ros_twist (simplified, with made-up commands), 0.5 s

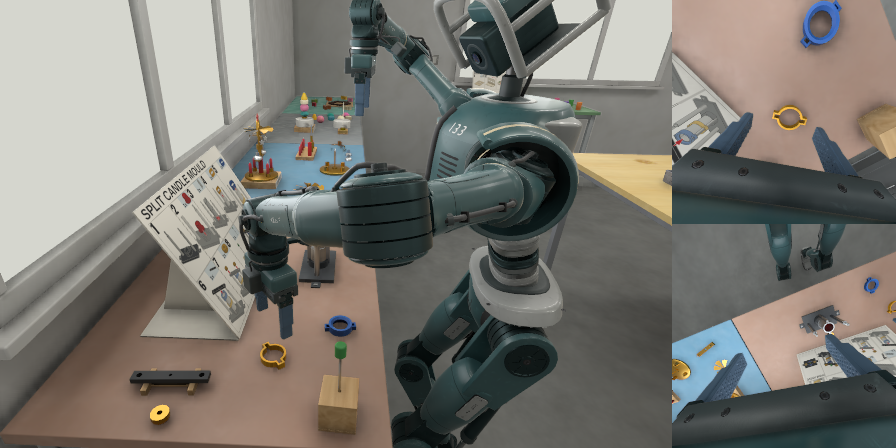R 329 -178 393, -1 0 -100, 0 100 0, 110. L 426 278 82, -1 -1 -100, -72 69 0, 84. Base. Camera 216 826 558, 15 -89 -44, -98 -18 2

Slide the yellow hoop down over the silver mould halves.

right_twist: {linear: {x: 0.000, y: 0.000, z: 0.000}, angular: {x: 0.00, y: 0.00, z: 0.00}}
right_gripper: {position: 0.110}
left_twist: {linear: {x: 0.001, y: 0.028, z: -0.062}, angular: {x: 0.00, y: 0.00, z: 0.00}}
left_gripper: {position: 0.084}
cmd_vel: {linear: {x: 0.000, y: 0.000}, angular: {z: 0.000}}
